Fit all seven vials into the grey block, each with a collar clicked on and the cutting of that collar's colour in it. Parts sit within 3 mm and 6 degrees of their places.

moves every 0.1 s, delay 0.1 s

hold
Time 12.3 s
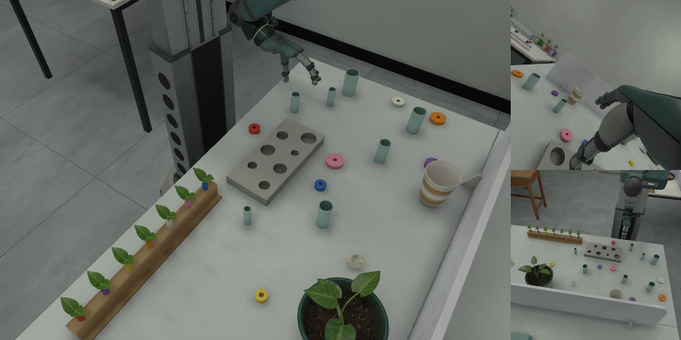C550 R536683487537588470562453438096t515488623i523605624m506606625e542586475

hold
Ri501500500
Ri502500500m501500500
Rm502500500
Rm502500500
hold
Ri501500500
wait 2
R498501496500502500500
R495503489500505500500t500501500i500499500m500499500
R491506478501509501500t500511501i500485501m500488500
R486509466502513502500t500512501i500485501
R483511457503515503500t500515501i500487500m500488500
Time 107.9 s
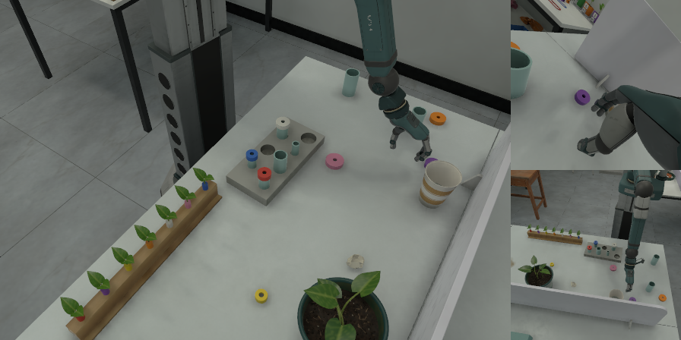C550 R614720452499600500585501447057t515510625i524582626m507583625e553589486

R541510496500497499500
R528509497
R515507498
hold
hold
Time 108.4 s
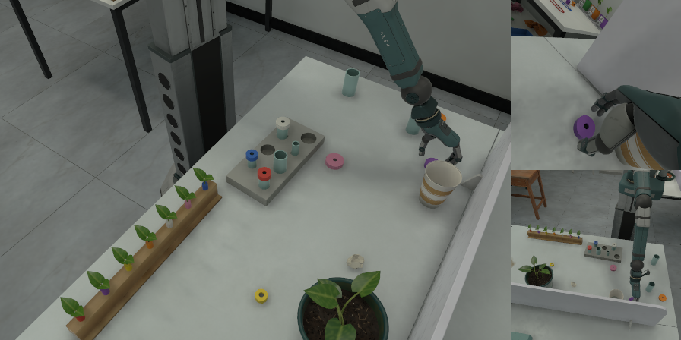C550 R633724450499600501587501451057t515510625i524582626m507583625e553609491

hold
R500500500
R500501499
R500503498
R500507498
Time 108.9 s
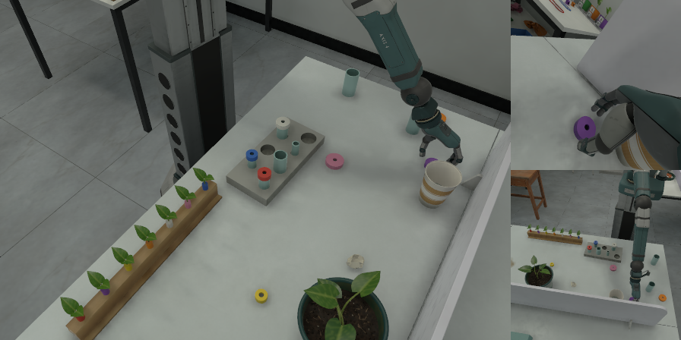C550 R634725450500600500587500451057t515510625i524582626m507583625e552609491

R500511499
R500512500
R499511500
R499508500
hold
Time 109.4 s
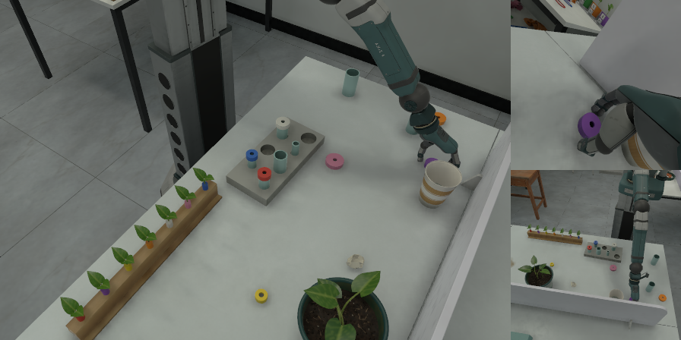C550 R633730450500600500587500451057t515510625i524582626m507583625e550617492

R500501500
Rt500505500i500495500m500495500
hold
Rt500505500i500495500m500495500
Rt500504500i500495500m500495500
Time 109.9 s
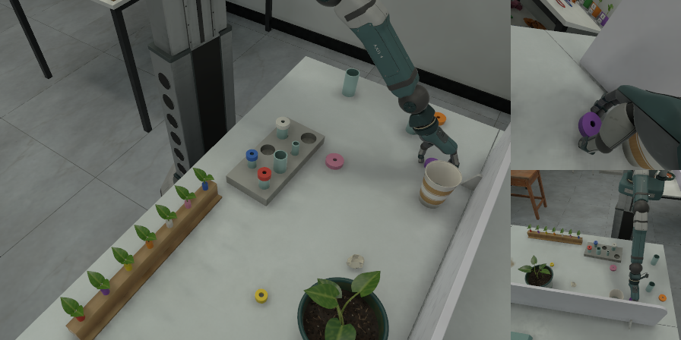C550 R634731450500600500587500451050t515514625i524578626m507579625e550619493

Rt500504500i500494500m500495500
Rt500504500i500494500m500495500
Rt500504500i500494500m500495500
Rt500499500i500499500m500495500
Rt500501500i500498500m500499500
Rt501506499i499496499m500499499
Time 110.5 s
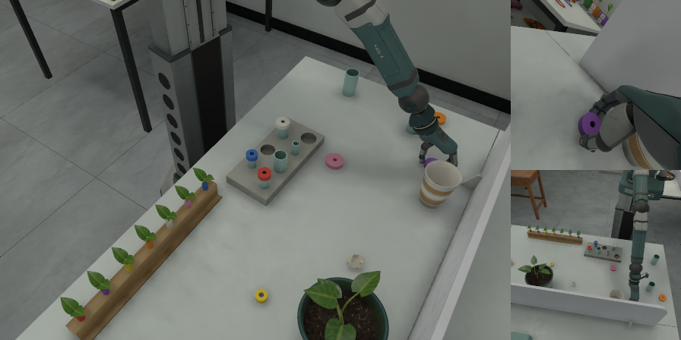C550 R634731450500600500587500451042t515516625i524573626m506572626e550619493

R499500500t501511499i499495499m500498499
R498494500
R495488500i500494499m500496499
R483484500500501500500
R468483502500502500500
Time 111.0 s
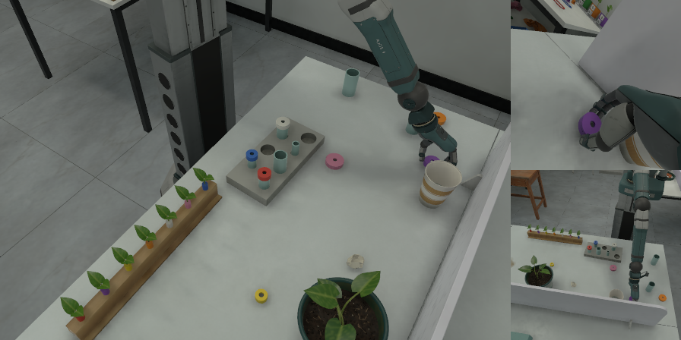C550 R632728450500600500587500450040t515518625i524573626m507572625e551613491

R456484505500503500500i499494499
R450486507500504499500
R447487507499504499500
R446488506499504499500
R446489505499505499500
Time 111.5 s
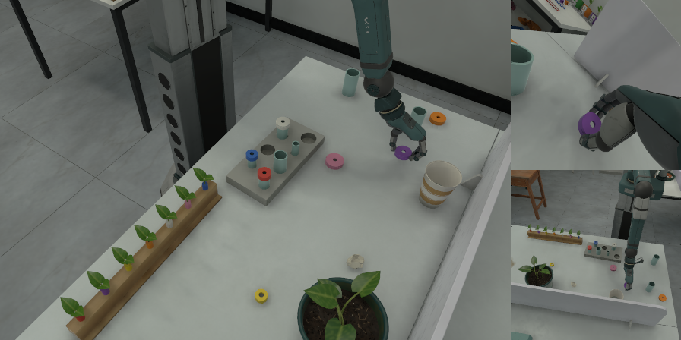C550 R607720453502600498584497445040t515518625i524572626m507572625e552588485

R446490504499506499500
R445490502499506499500
R445490500499507499500
R445490498498508498500
R446489496498509498500
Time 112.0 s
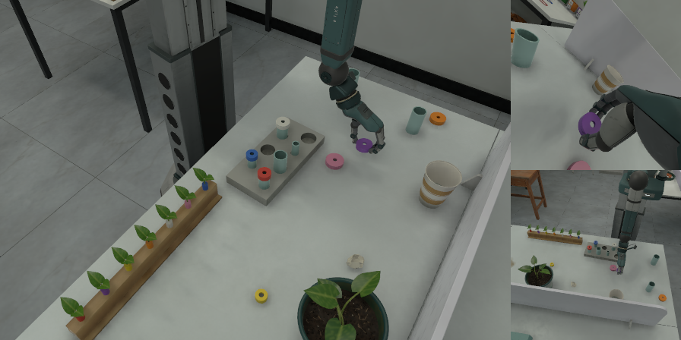C550 R579714454505600496576493436040t515518625i524572626m507572625e546576478

R446489493498510499500
R447490491498511499500
R446490489498512499500
R446490488499513499500
R446490487499514499500
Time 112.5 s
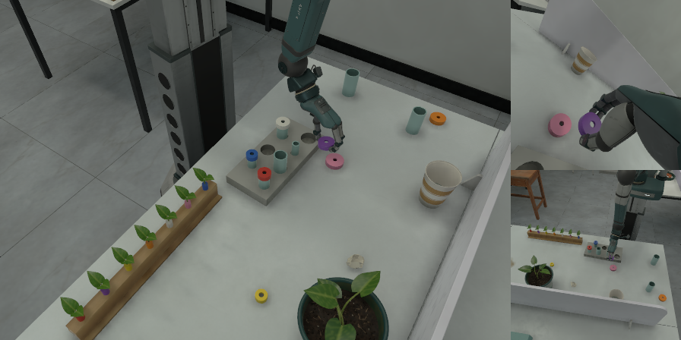C550 R551708450507599491562488422040t515518625i524572626m507572625e535572467

R447491487498514500500
R450493488499513500500
R455495489499512500500
R467498492499509500500
R478502495500506500500
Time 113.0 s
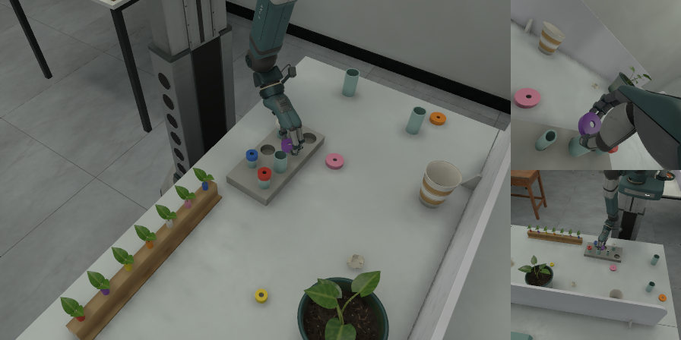C550 R525704444506599487542486410040t515518625i524572626m507572625e517570456

R489503498
R496501499500501501500
hold
hold
R499505500
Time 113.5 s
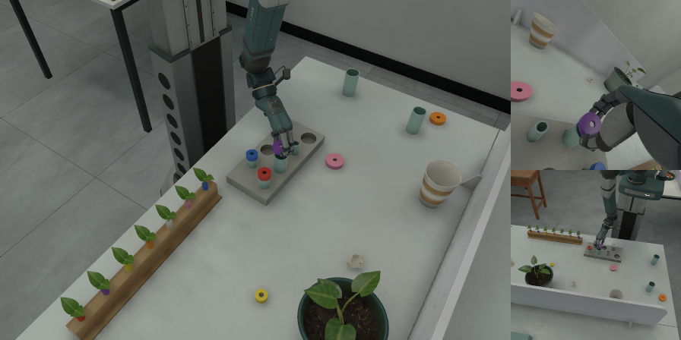C550 R521705444505599487538486409040t515518625i524572626m507572625e513571454

R499510500
R499511500
R499508500
R500505498501500500500
R502503496502500501500
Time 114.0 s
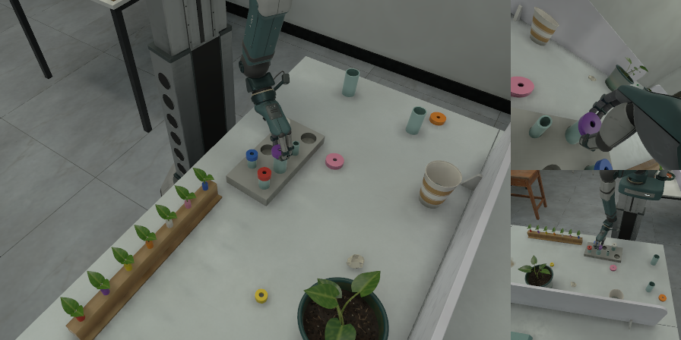C550 R521709444505599488538487409040t515518625i524572626m507572625e513575453

R502503496505500502500
R501503497508500503500
R500504498508500503500
R500505500506500502500t500507499i499496500m500498500
Rt500502500i500499500m500499500
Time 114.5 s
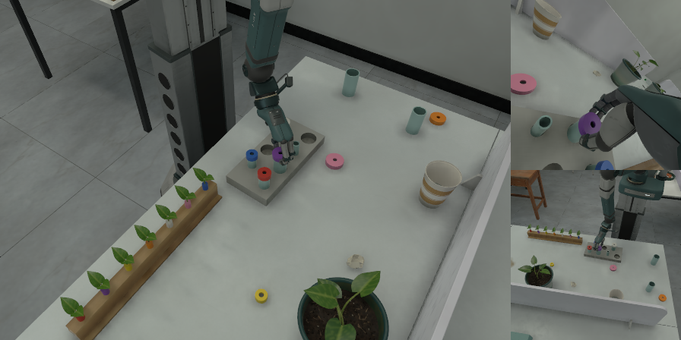C550 R521711443501600498538498408040t515518625i524572626m507572625e513572454

R500501500501500501500t500499500i500501500m500501500
Rt500496500i500503500m500503500
Rt500495500i500505500m500505500
R500500500t500495500i500507500m500507500
Rt500498500m500505500
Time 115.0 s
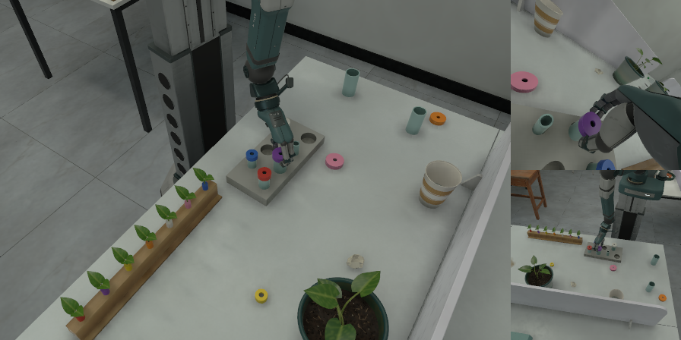C550 R521712443500600500539500408048t515514625i524576626m507576625e513572454

Rt500501500i500502500
R500499500
R500494500
R500489501
R500487502
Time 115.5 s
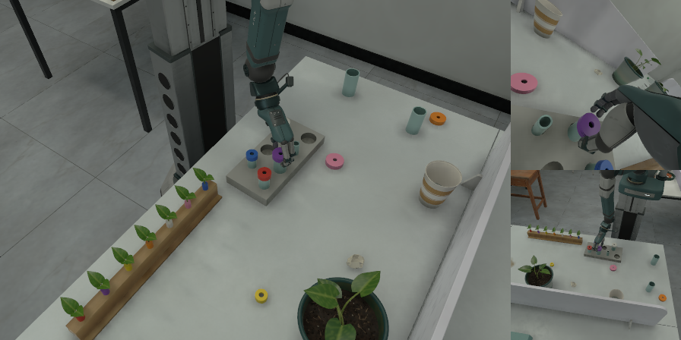C550 R521710443500600500539500408051t515514625i524580626m507580625e513571454

R500488502500500500500
R500492501
R500497500
hold
Rt500507500i499493500m500494500
Rt500513500i499487500m500488500
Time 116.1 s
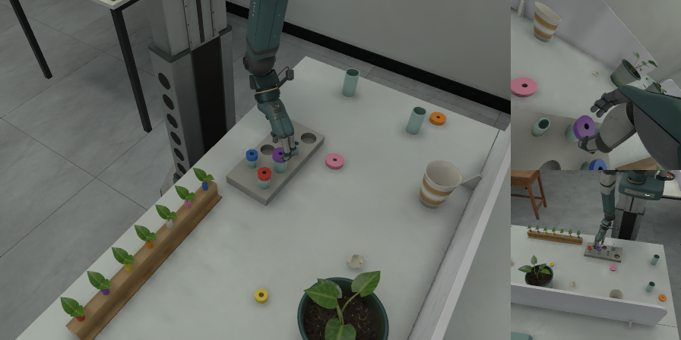C550 R521706443500600500539500408051t515514625i524580626m507580625e512566455

Rt500513500i500486500m500488500
Rt500507500i500492500m500489500
Rt500505499i500495499m500495499
Rt500503499i500497499m500498499
Rt500508498i499495499m500498499
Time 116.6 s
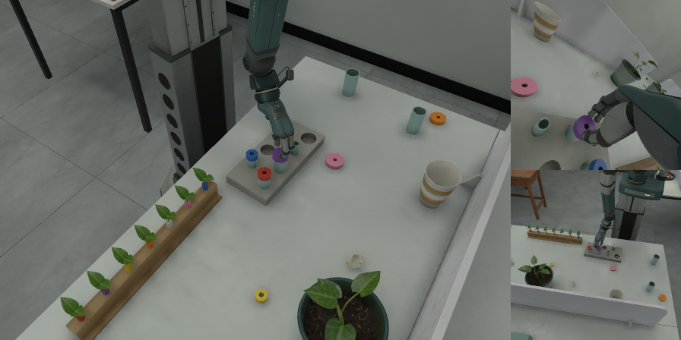C550 R521706443500600500539500408024t515527625i524565626m507566625e512566455

R500503500t500501500i500499500m500499500
R500507500t500503500i500498500m500498500
R500508500t500498501i500502500m500500501
R500507500i500502500
R500508501
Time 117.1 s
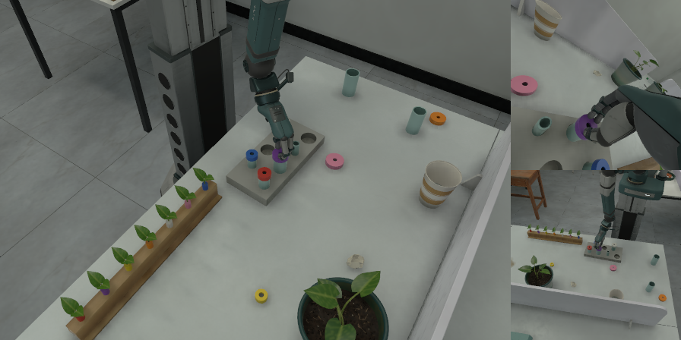C550 R521708443500600500539500408017t515531624i524562625m507564625e513568455

R500511500t500498500
R500513500i501503501
R499515501t500498500i501504501
R499515501t500497501m500502501
R499513501
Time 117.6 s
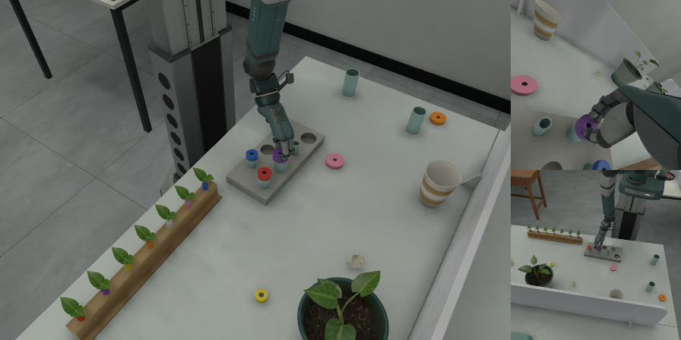C550 R522708443500600499539499408017t515530623i523562625m507563625e513569454

R499505501
R499496501m500502501
R499494501m500502501
hold
Rm500501500
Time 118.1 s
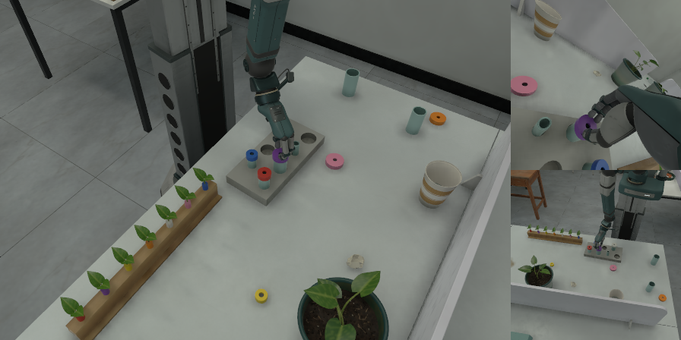C550 R521707443500600500539500408022t515528624i524565625m507565625e512567455

hold
hold
hold
R507496502500498500500
R516492506500495500500t500495500i500506500m500505500
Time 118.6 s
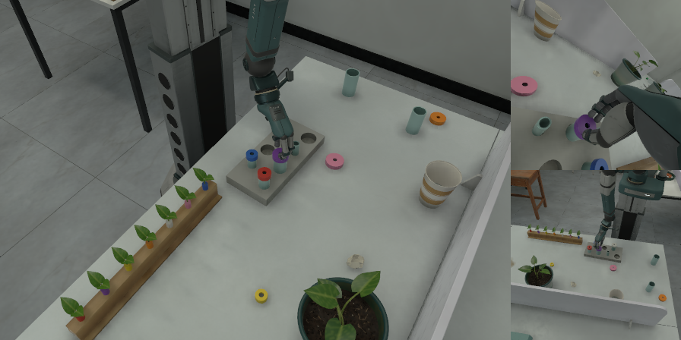C550 R521707443500600500539500408023t515528625i524566625m507566625e512567455

R531492513500491500500t500485500i500515500m500515500
R543495519500487500500m500514500
R551498521500484500500
R555500523500484500500
R556501524500484500500
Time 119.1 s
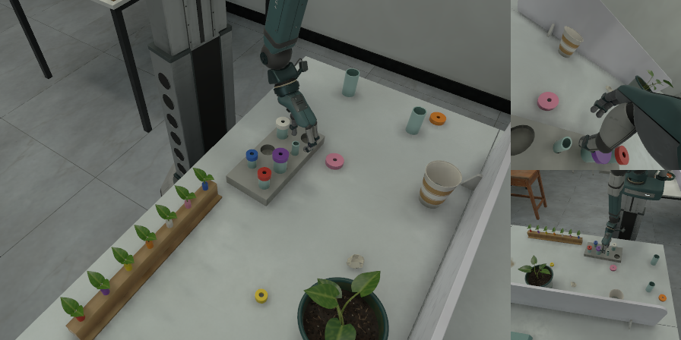C550 R538704450500600500555500417051t515514625i524580625m507580625e526564463

R555501524500485500500
R555501524500485500500
R556501524501486500500
R556502524501487499500
R555502524500488499500
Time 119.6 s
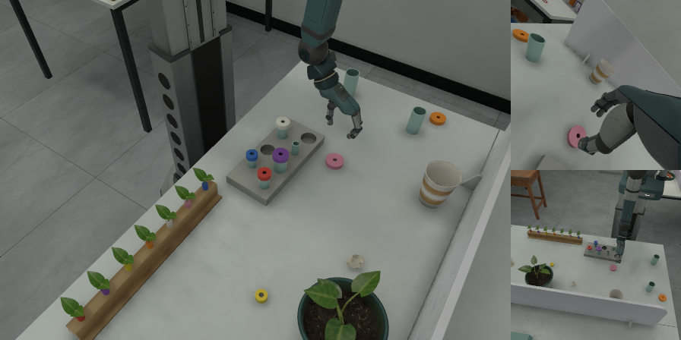C550 R567704462499600500576501435053t515513625i524581625m507581625e543563478

R554501525500488499500
R555500525500489500500
R555501524500489500500
R555501524500490499500
R554502524500491499500
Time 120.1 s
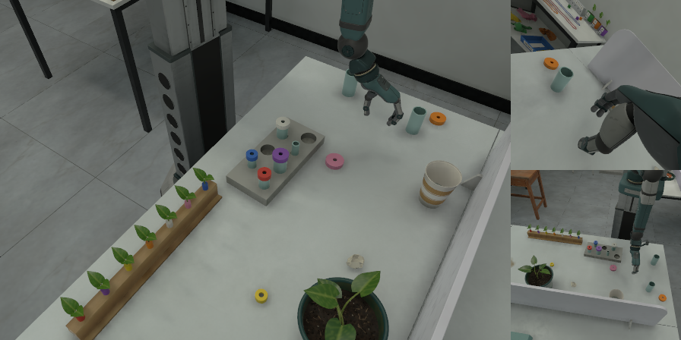C550 R596705474499600500588501453053t515513625i524581625m507581625e554566492

R553502524500492500500
R550503523500492500500
R545504520500493499500
R534506515500496499500
R521506510500497499500
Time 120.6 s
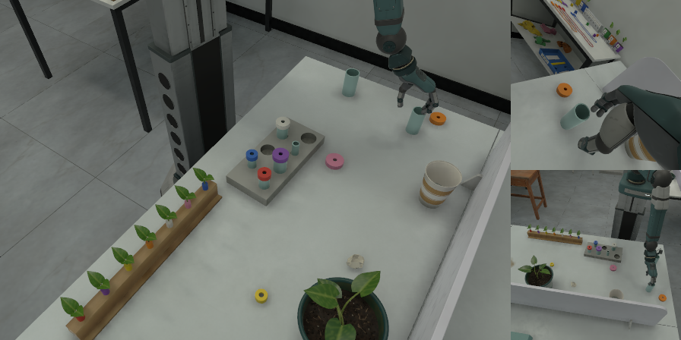C550 R623707486499600500595501467053t515513625i524581625m507581625e560574503

R510504505
hold
hold
hold
R499503499
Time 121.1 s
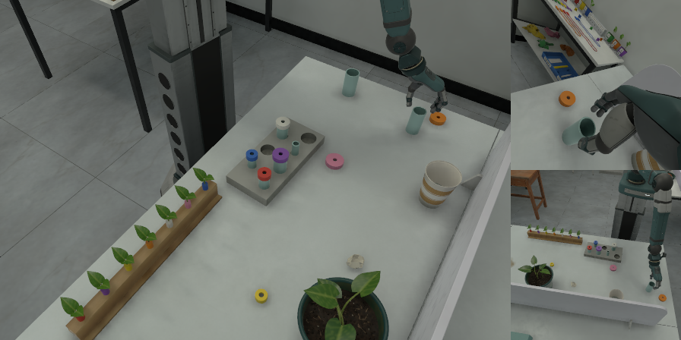C550 R629709488500600500595500470053t515513625i524581625m507581625e562578506

R499507499
R500511499
R500513499
R500512499
R499510500
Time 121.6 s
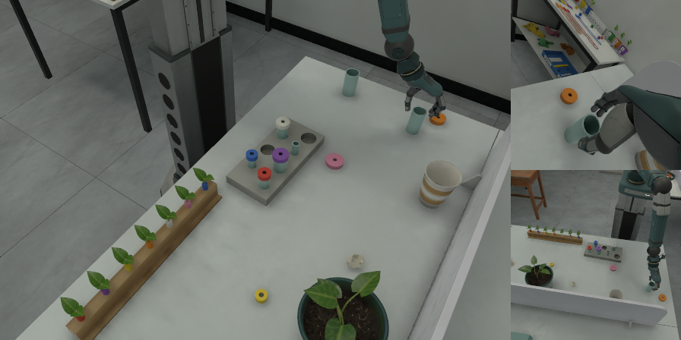C550 R629713488500600500595500470053t515513625i524581625m507581625e562582505

R500505500
hold
hold
Rt500506500i500495500m500495500
hold
Rt500506500i500495500m500495500
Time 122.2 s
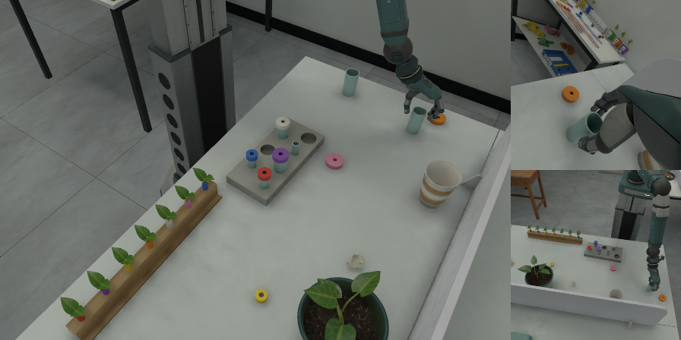C550 R629715488500600500595500470049t515515625i524578625m507579625e562584505

Rt500505500i500495500m500495500
Rt500504500i500495500m500495500
Rt500504500i500495500m500495500
Rt500499500i500494500m500499500
Rt500503499i499499499m500499499
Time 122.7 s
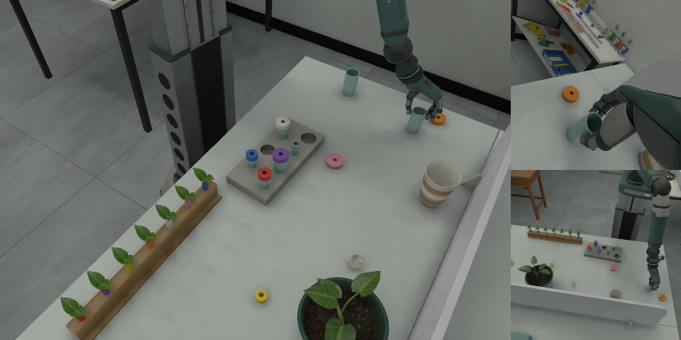C550 R629715488500600500595500470038t515520625i524572626m507573626e562584505

Rt501508498i499498499m500497498
Rt501512498i499498499m500496499
R499499500t501508499
R498493499500501500500t500507499
R495486498
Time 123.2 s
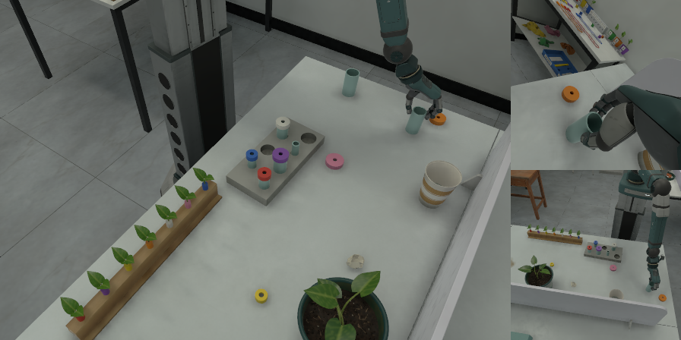C550 R628715488500600500595500470036t515521624i524572625m507573625e562584505

R483483492500503500500
R470483484500505500500
R460485477500507500500
R455487473500508500500t500508499i500496500
R452489470500509499500t500509498i500495499m500495498
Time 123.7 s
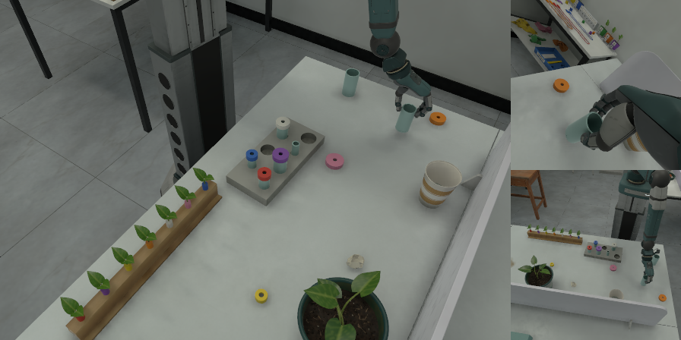C550 R614707481500600500592500462036t515521624i524572625m507573625e559573501

R451490470499510499500t500510498
R450490471499510499500t501510498i499495499
R450490473499510499500
R448491476499510499500
R447491479499511499500
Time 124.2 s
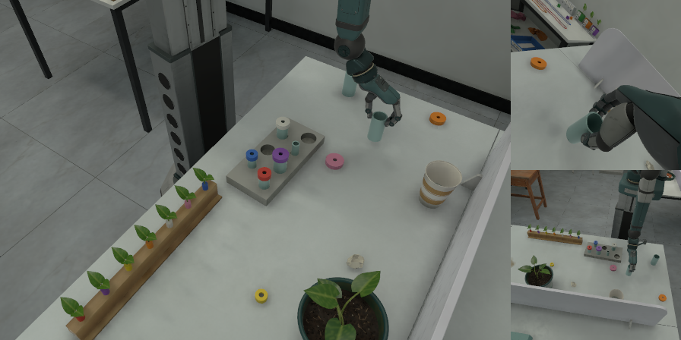C550 R589701466503600498584496446036t515521624i524571625m507572625e550563488

R445490483499511499500
R444490487499511499500
R443490492499511499500
R443490495499511499500
R443490499499511500500
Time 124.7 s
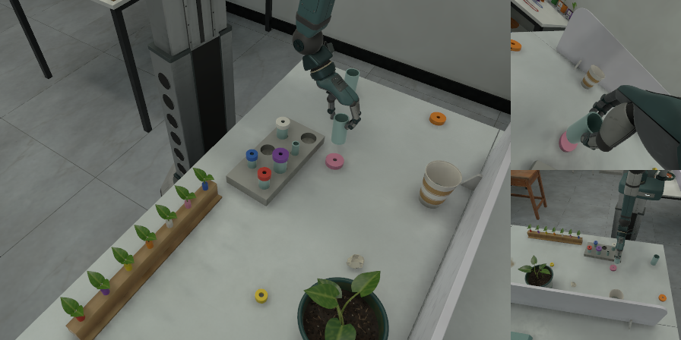C550 R560696460505600496571493430036t515521624i524571625m507572625e539558477

R443491502498511500500
R443492504498512500500
R443494506499513500500
R443500506499514500500
R445509505499515500500
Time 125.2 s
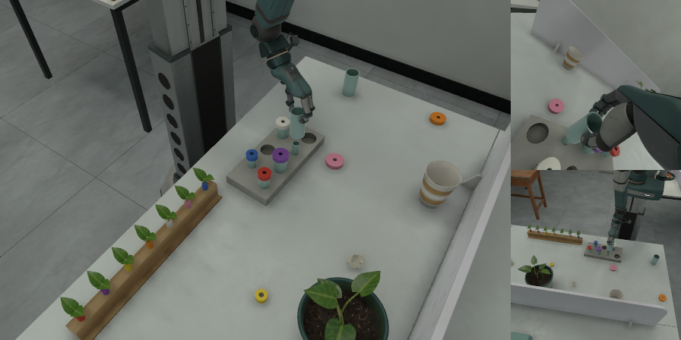C550 R530692462505600492554491416036t515521624i524571625m507572625e526557465

R456521503499513500500
R469530501499510500500
R483529500
R493521499500502501500
R497511499
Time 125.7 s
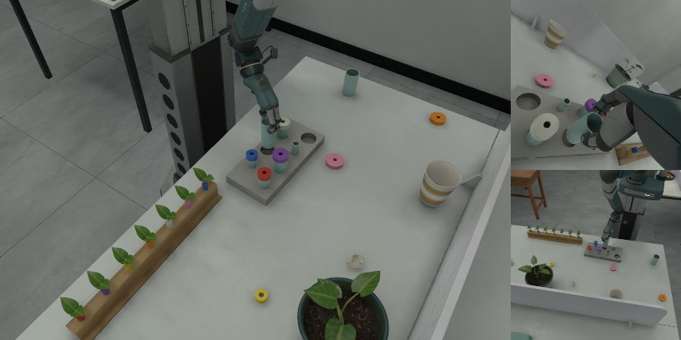C550 R513703463504599490538489408036t515521624i524571625m507572625e513576453

hold
hold
hold
R501502500
R502505500
R502506500
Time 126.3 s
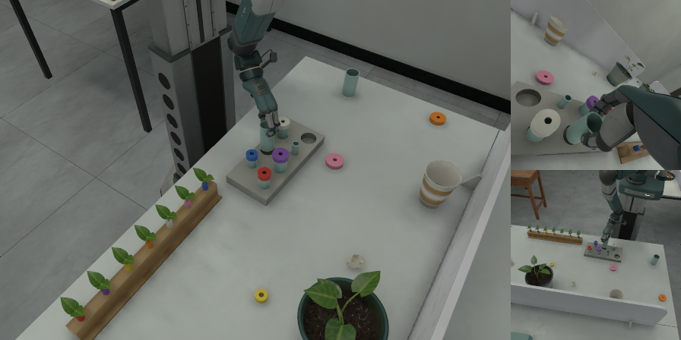C550 R513706463504599490538490408036t515521624i524571625m507572625e513579453

R501506500
R500504501
R499502501501500501500
R500502499504500502500
R502504496506500502500
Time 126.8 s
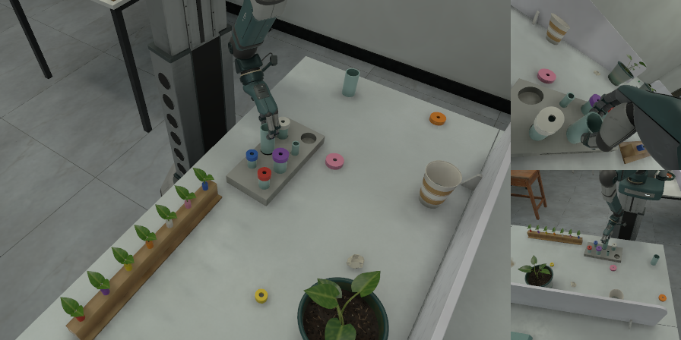C550 R513708463503600491538490408036t515521624i524571625m507572625e513581453

R503506495506500502500
R502508495505500502500
R501510497
R500510498501500501500
R500506500
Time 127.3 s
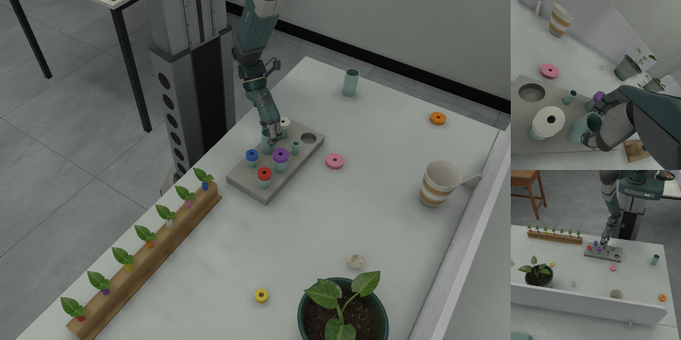C550 R514712461500600499538499408036t515521624i524571625m507572625e513579453

hold
R500500500500500500500
hold
Rt501507499i500497499m499496499
Rt500502500i500499500m500499500
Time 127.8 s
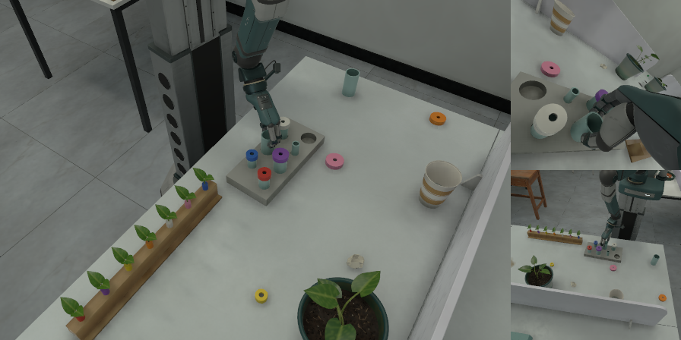C550 R514714461500600500539500408036t515521624i524571625m507572625e513580453

Rt500499500i500501500m500501500
Rt500497500i500503500m501503500
Rt500496500i500505500m500505500
Ri500504500m500504500
Ri500503500m500502500
hold
R500498500
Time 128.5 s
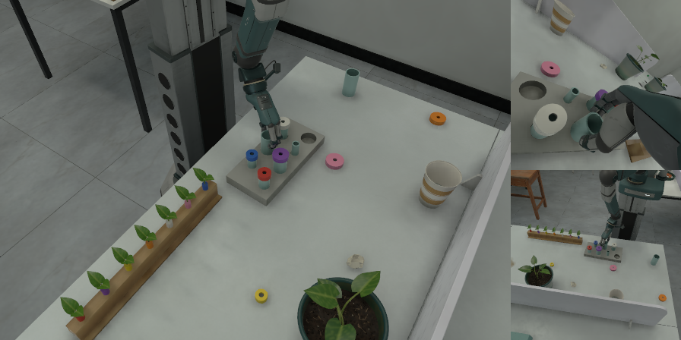C550 R514714461500600500539500408046t515517624i524577625m507577625e513580453

R500491500
R501484500
R505480502500498500500
R512481503500495500500t500494500i500506500m500506500
R527486507500490500500t500492500i500508500m500508500
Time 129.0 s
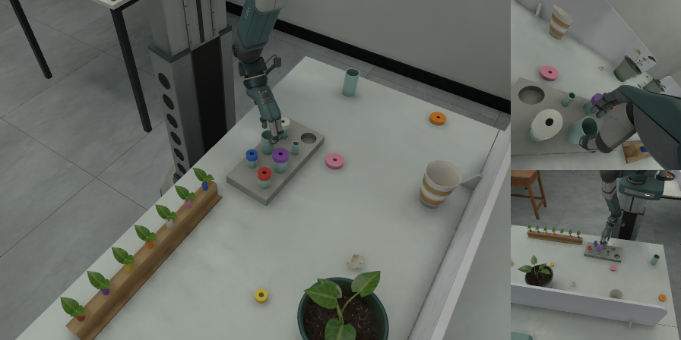C550 R515708461500600500540500408046t515516624i524577625m507577625e514574454

R540492511500486500500
R549498514500483500500i500503500
R553503515500482500500
R554507516501483500500
R555508516501484500500
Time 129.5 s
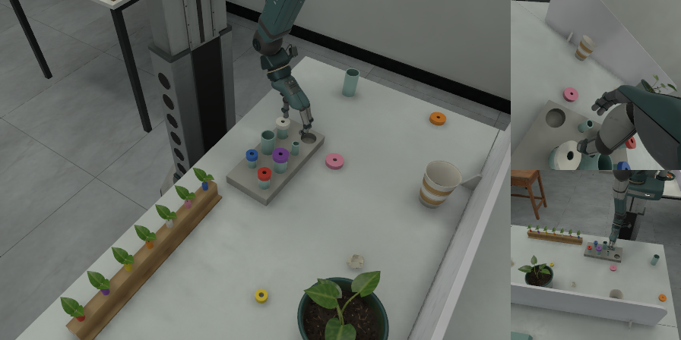C550 R535704467499600500562500421061t515509624i524585625m507585625e531568465

R554507516500485499500
R554507516500486499500
R554508516500487499500
R554508516500488500500
R554508517501489500500
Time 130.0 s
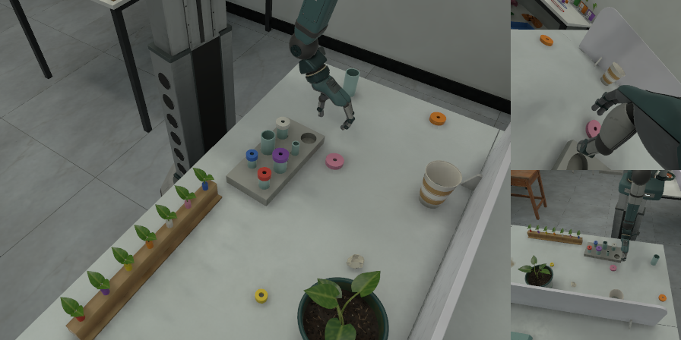C550 R563709474499600500581500441061t515509624i524585625m507585625e547568482

R553508517500490499500
R553508516500490499500
R553507516500491500500
R553507516500492500500
R553507516500492499500
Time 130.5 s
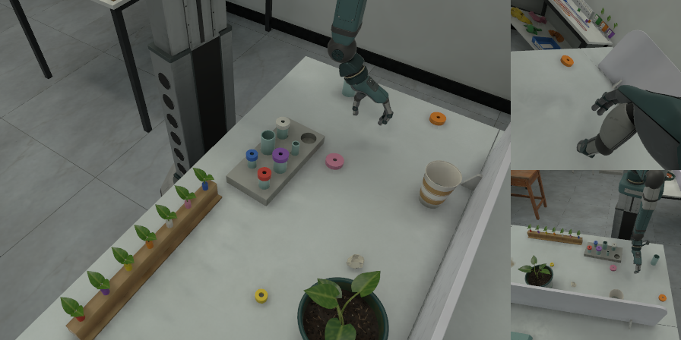C550 R592713483499600500590501457061t515509624i524585625m507585625e557573495

R553508516500493499500
R553508516500493499500
R553508516500494500500
R553508515500494500500
R552508515500495499500
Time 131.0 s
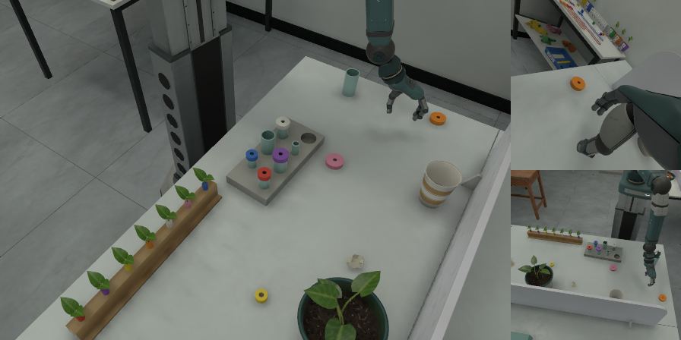C550 R620718491499600500595501470061t515509624i524585625m507585625e562582505

R551508515500495499500
R548509514500496499500
R543510513500496499500
R531510509
R518508505500499499500
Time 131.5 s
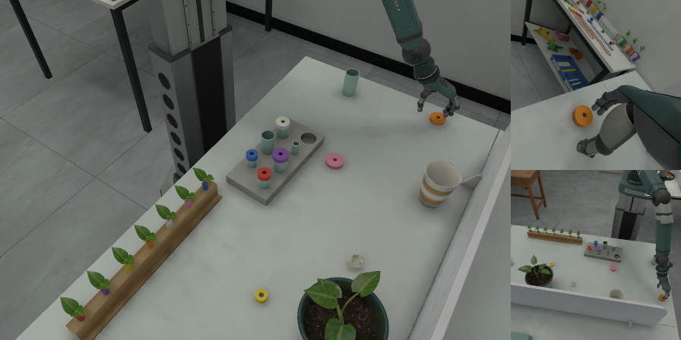C550 R646722498499600500598501478061t515509624i524585625m507585625e563602513

R508505502
hold
hold
hold
R501502499
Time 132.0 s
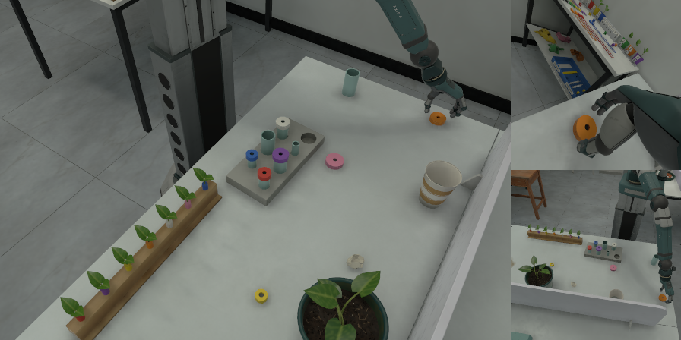C550 R651725500499600500598501479061t515509624i524585625m507585625e561610514

R501505498
R501509498
R500512499
R499512500
R500509500
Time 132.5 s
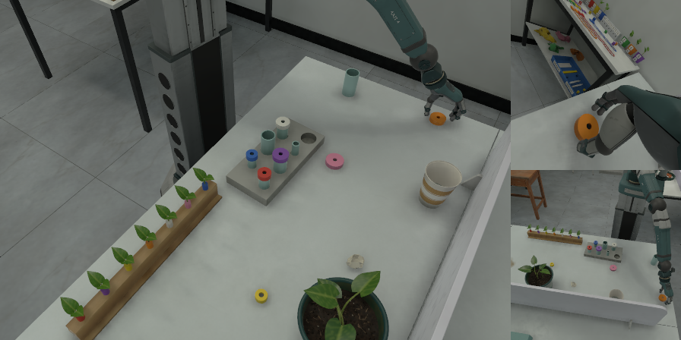C550 R652728499499600500598501479061t515509624i524585625m507585625e559616515

R500505500
hold
hold
Rt500506500i500495500m500495500
hold
Ri500495500
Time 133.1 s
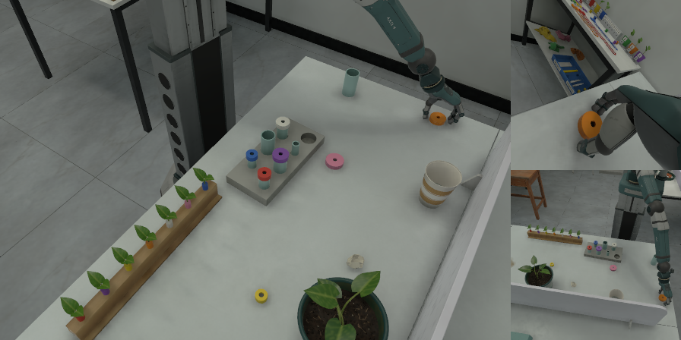C550 R651731499500600500598500479060t515509624i524584625m507585625e558620515

Rt500504500i500495500m500495500
Rt500504500i500495500m500495500
Rt500504500i500495500
Rt500504500i500495500m500495500
Rt500499500i499500500
